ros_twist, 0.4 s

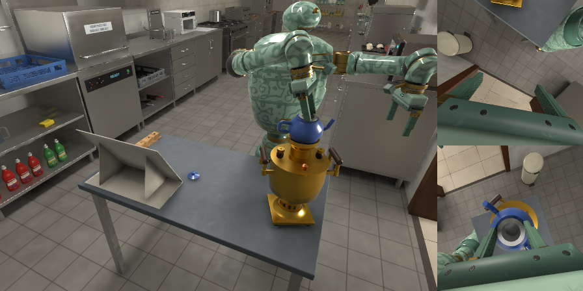R 616 -25 445, 16 30 -94, 89 -45 0, 57. L 542 305 383, -1 1 -100, -100 4 1, 110. Base. Camera 1390 -265 788, -85 -6 -52, -7 100 0

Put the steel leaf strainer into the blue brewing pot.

right_twist: {linear: {x: -0.001, y: 0.000, z: -0.001}, angular: {x: 0.00, y: 0.01, z: 0.00}}
right_gripper: {position: 0.068}
left_twist: {linear: {x: 0.000, y: 0.000, z: 0.000}, angular: {x: 0.00, y: 0.00, z: 0.00}}
left_gripper: {position: 0.110}
cmd_vel: {linear: {x: 0.000, y: 0.000}, angular: {z: 0.000}}
